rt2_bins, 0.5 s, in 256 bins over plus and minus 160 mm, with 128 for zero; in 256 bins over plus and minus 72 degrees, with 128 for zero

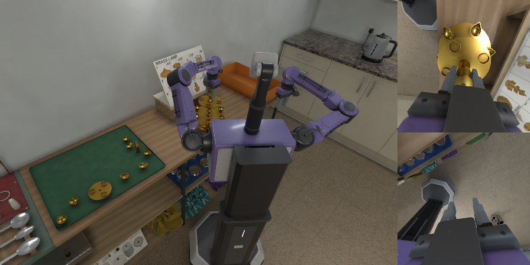R 456 -309 1029, 0 0 -100, 42 -91 0, 42. L 560 108 1035, 0 -1 -100, 80 61 -1, 35. Base. Camera -675 296 1832, 74 -8 -67, -7 -100 4

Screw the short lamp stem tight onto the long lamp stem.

0 128 128 128 128 128 128 141 129 128 129 128 128 129 130 128 128 128
